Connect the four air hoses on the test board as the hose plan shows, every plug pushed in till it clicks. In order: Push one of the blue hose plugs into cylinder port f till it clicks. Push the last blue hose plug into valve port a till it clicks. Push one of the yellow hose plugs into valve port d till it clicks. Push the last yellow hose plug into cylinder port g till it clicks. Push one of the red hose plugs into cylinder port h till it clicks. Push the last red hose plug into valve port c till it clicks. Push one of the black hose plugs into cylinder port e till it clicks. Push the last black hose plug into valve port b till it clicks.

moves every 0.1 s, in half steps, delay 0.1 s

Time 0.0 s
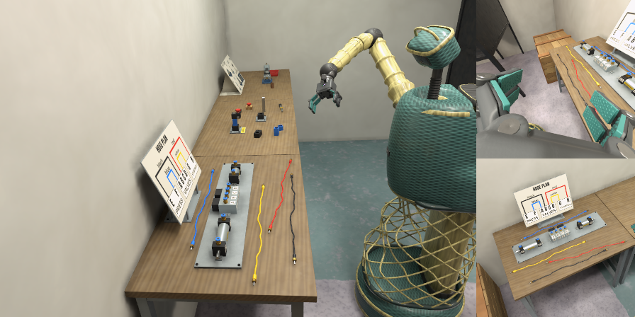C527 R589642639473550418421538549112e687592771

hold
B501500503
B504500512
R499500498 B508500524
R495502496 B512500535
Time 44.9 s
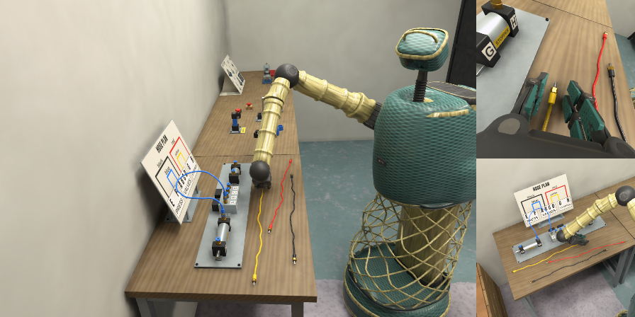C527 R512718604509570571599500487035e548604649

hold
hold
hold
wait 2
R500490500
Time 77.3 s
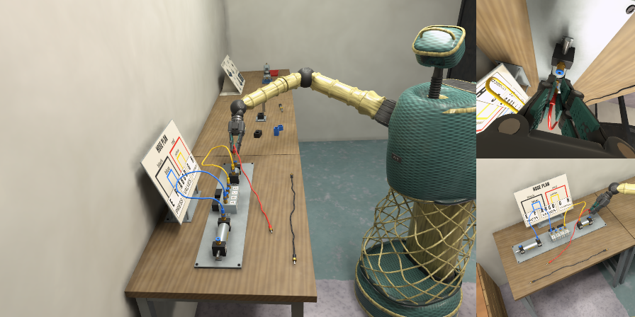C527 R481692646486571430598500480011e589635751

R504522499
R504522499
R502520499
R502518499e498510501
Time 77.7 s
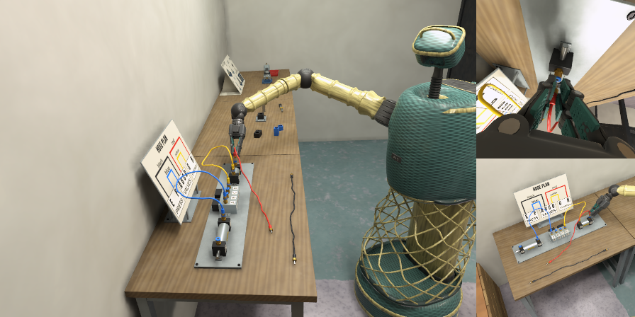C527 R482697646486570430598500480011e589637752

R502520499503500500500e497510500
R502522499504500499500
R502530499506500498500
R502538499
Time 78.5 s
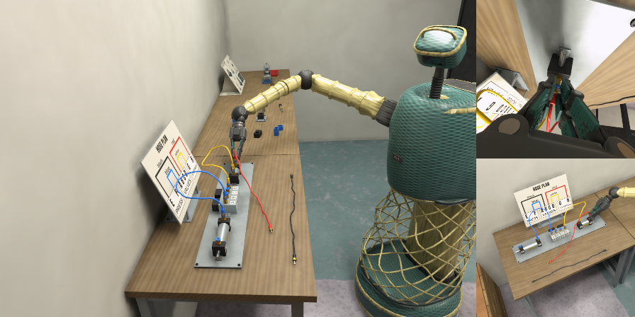C527 R482700646484570430598502480011e589639752

hold
hold
R500544500511500495500
R502538499
R502528499506500495500
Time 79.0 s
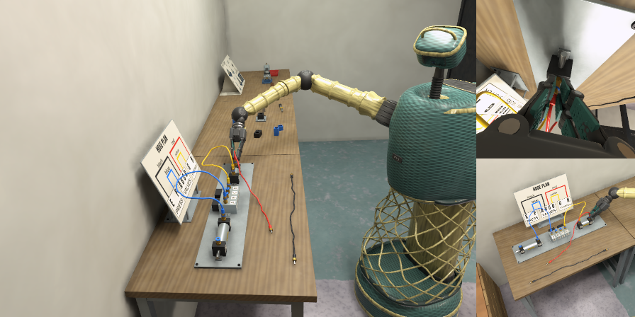C527 R482701646485570430598501480011e588639752

R502516499505500496500
R502502499502498499500
R500494497499498498500
hold
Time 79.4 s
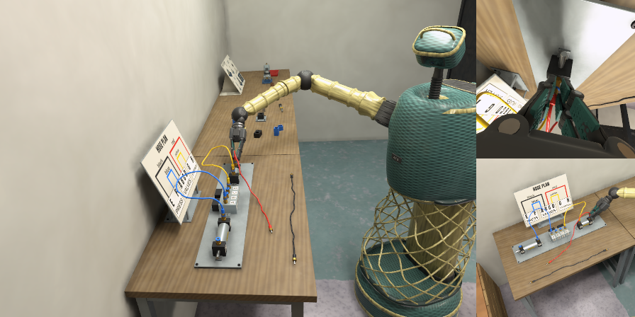C527 R482701646486570430598500480011e589639752

R502492499500500500500
hold
hold
R502496499500500500500
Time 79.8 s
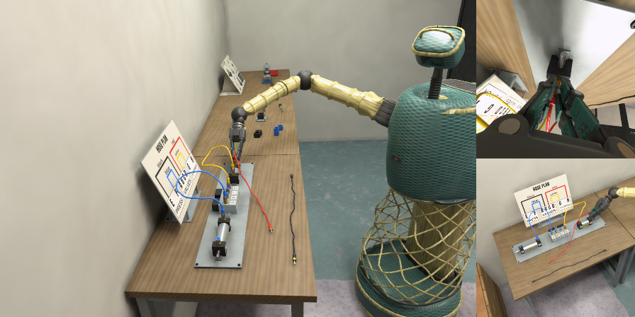C527 R481701646486570430598500480011e588639752

R502498499500500500516
hold
hold
hold
hold
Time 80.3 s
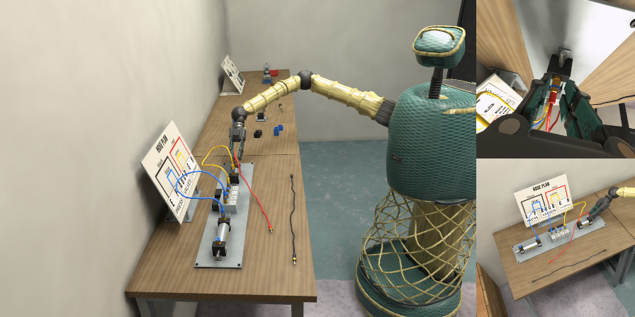C527 R482701646486570430598500480027e588639752

hold
hold
R504496505
R507490513502502499523
R517478520500508493500
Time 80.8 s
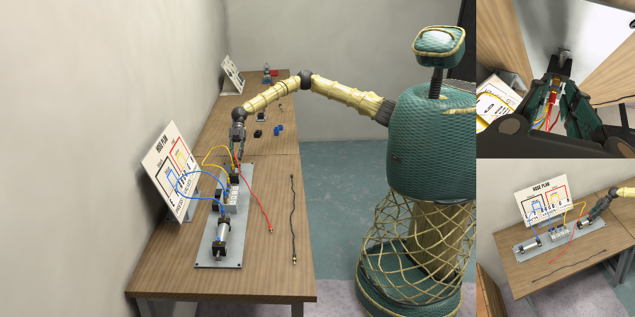C527 R482701647486570430598500480027e589639752

R529466523499514486500
R546454519500524476500e537484530
R558450505498532467517e537478528
R558458485498536462500
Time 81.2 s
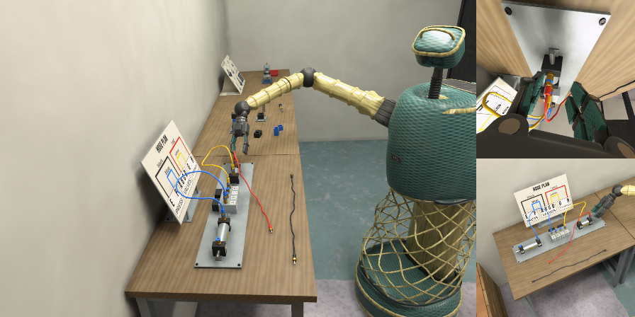C527 R488694651486572432595489470050e595636757

R551468461498538460500
R538484436498540457500
R526496417498540457500
R519504407498540457500
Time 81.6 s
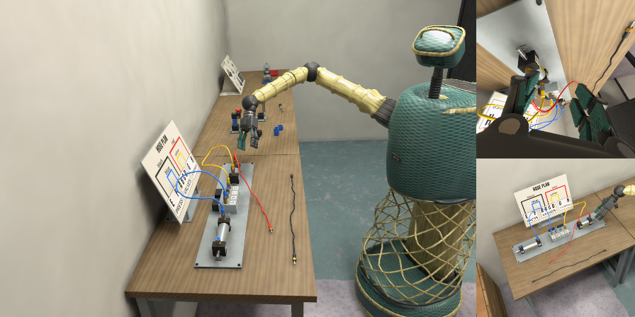C527 R498688644488574434575463445067e598628757

R515508405498540460500
R515508405498540460500e461452429
R514506403497540458500
R514508403497540458500
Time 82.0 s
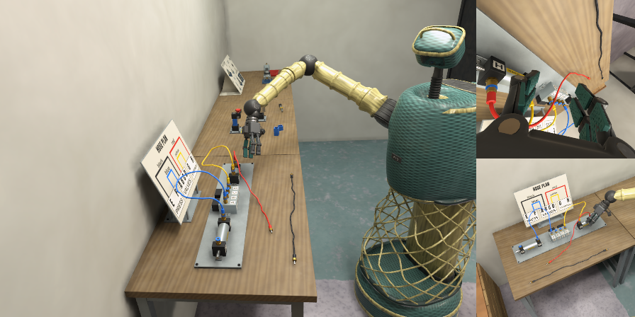C527 R502689622493577436535442426067e588613738

R514508403498540460500
R516508402498540460500
R515508405495540459500
R514508403495542459500e472474417
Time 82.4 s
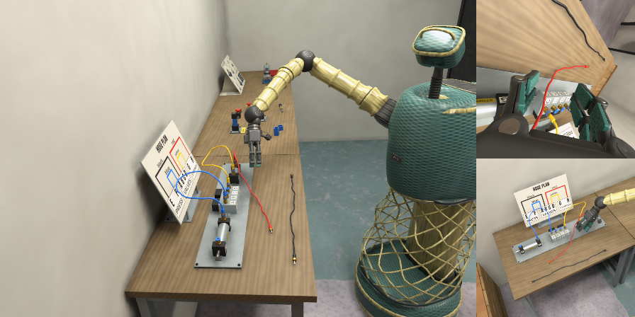C527 R505691603497577437498437423067e583605723

R513508405498542460500e474476413
R514508403498540460500e477476410
R516506402497540458500e479480412
R514508403497540458500
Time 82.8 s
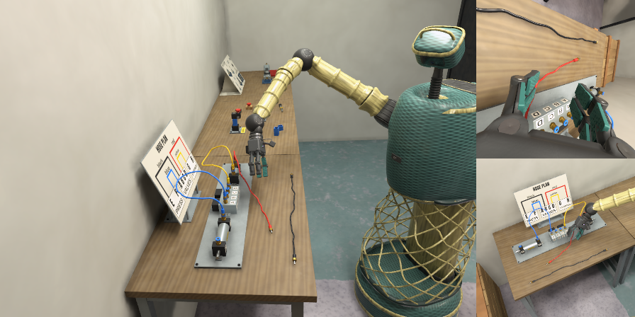C527 R508693582501576435456442431067e577599704

R513510405496540461500
R514508403496542461500
R515506405498540460500
R515510408497540458500
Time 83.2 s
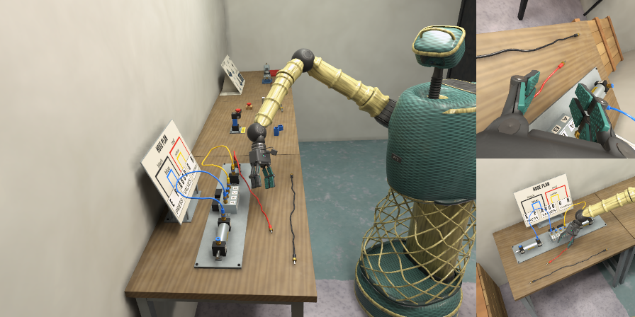C527 R510695561504574433422461451067e573595684

R510518411496540461500
R510528421497536465500e486518436
R509534434498532470500e484524447
R508540450498524477500e482526458
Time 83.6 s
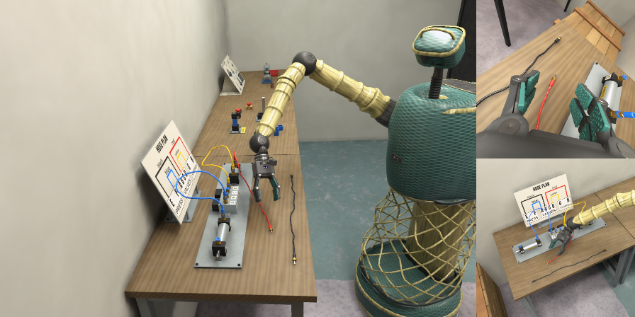C527 R513698542506572431403487478067e571596666

R503538463497516485500e485524469
R502530476497508492500e488522479
R501518487498504497500e493514490
R501508494e495508496
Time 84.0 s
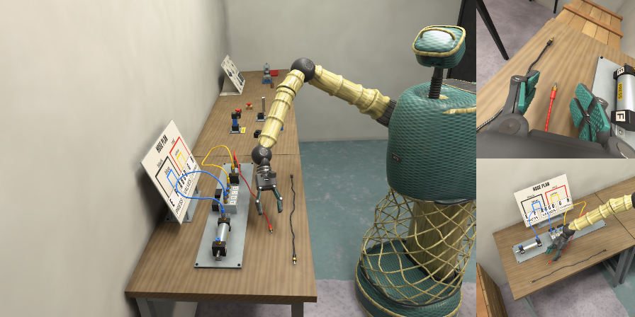C527 R514707533506570429400500491067e568602658

Re497504500
hold
hold
hold
hold
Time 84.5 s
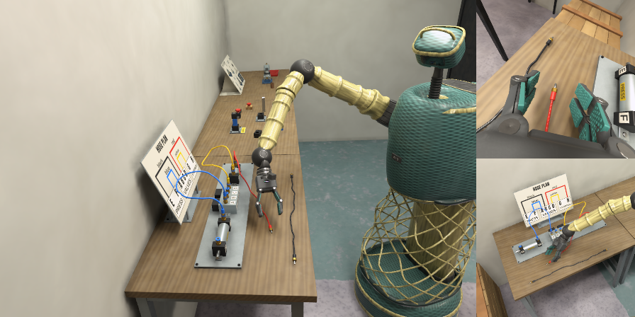C527 R514707533506570428400500491067e567602658

R501500502
hold
hold
hold
R499508496502500499471
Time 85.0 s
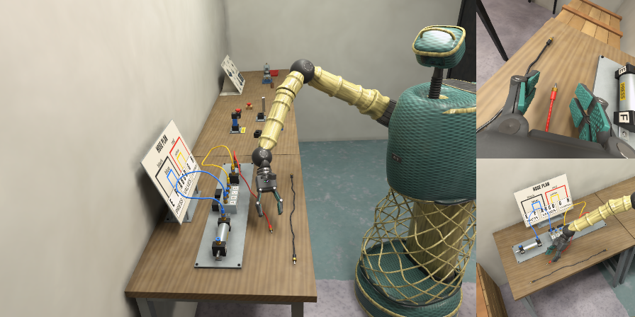C527 R514708533506569428400500491067e567602658

R499516491
R498530487
R496538484
R497538485
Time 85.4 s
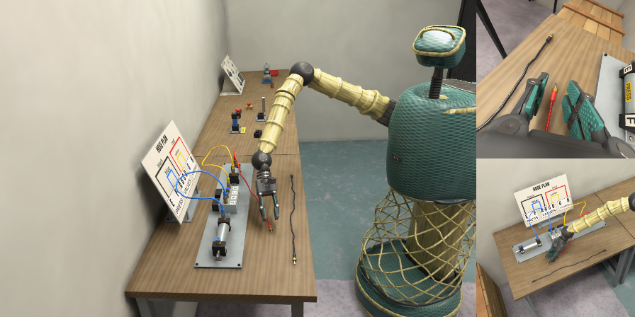C527 R513713531507570429400500491038e565606655

R499528488
R500518493
R501510494
R500504497
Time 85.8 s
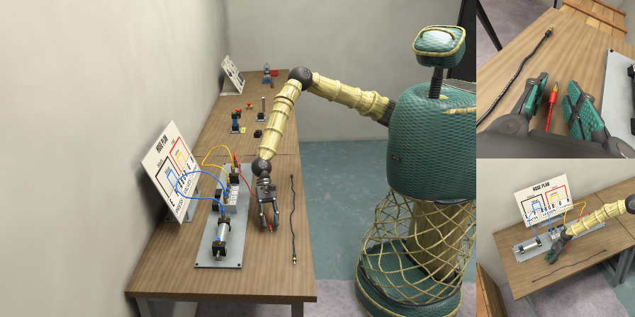C527 R513718529507570429400500491038e564609653

hold
R500500500500500500462
hold
hold
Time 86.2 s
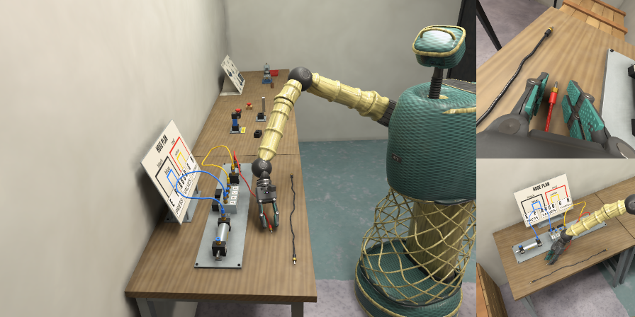C527 R513718529506570429400500491030e564610653

hold
hold
hold
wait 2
Re494510512
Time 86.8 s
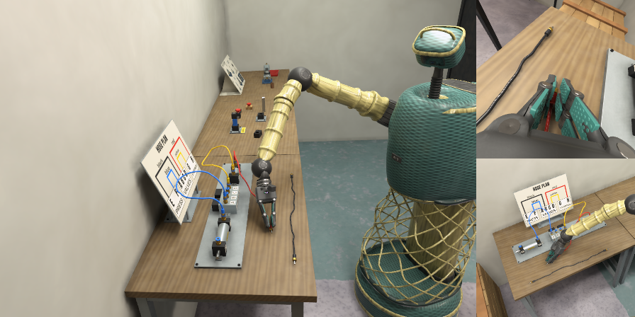C527 R513718529507570429400500491011e564610653

R502500499e488522524
Re487526529
Re487528529
Re485530528
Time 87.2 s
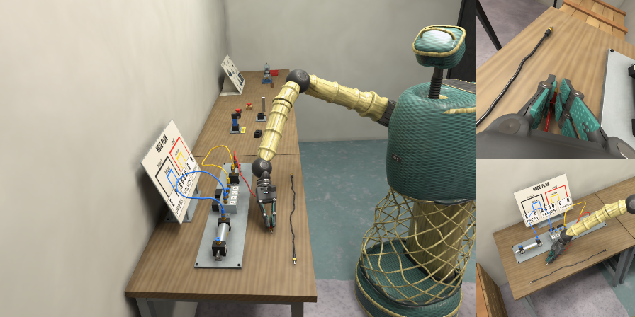C527 R513718529507570429400500491011e562613657

Re487530527
Re489528525
R500492500
R500482500
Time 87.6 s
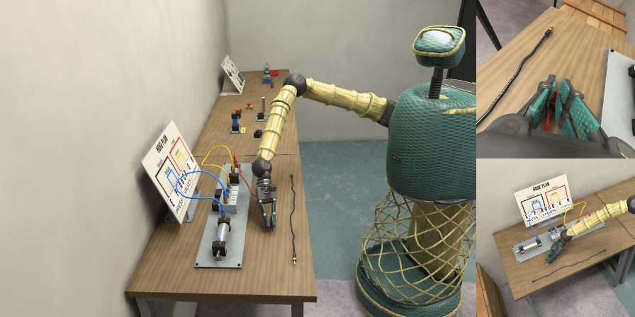C527 R513718529507570429400500491011e559619662

R497462500505494504500
R493442500514490505500e521452478
R483420500525484507500
R475408503535476512500
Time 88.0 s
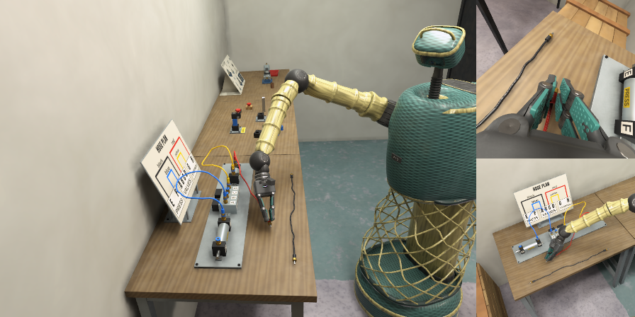C527 R512709529508575434401499486011e561614661

R470400502544470513500
R465398503548468515500e546448393
R460398506549466517500e542466394
R457398512546464519500e537482397
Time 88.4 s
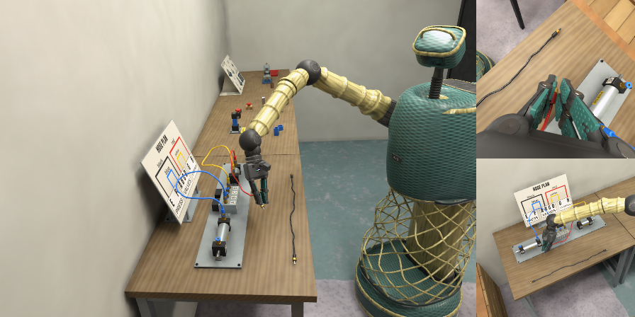C527 R503685531512594467408497460011e573599637

R451402518540462521500e529496413
R444404528534460520500
R434406538530458521500
R428410544525456521500
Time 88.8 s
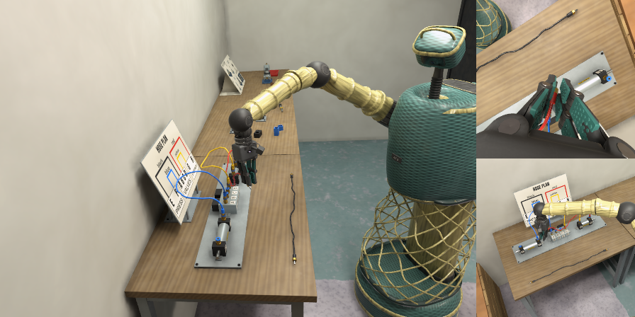C527 R493666535505599491421498438011e577598625

R431424552524458522500
R440442560521464522500
R452470577519472523500e506468533
R463500593518478522500
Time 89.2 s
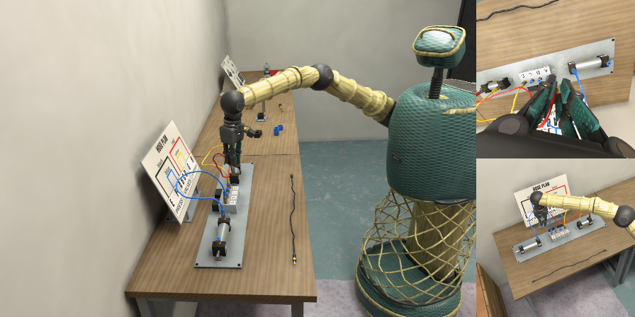C527 R479651547489599506442499418011e579599619

R476532596516484523500
R487556588516490526500
R500580572518494532500e532442538
R508596556520496535500e538452505
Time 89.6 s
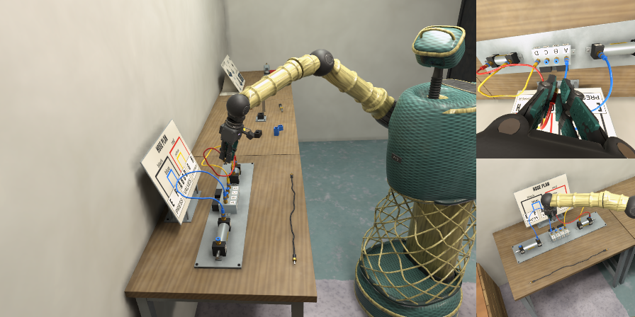C527 R475660567470594516451500413011e582588632

R511604539520498535500e542468465
R511604526520500535500e541484434
R508590519518500532500
R502572513513500525500
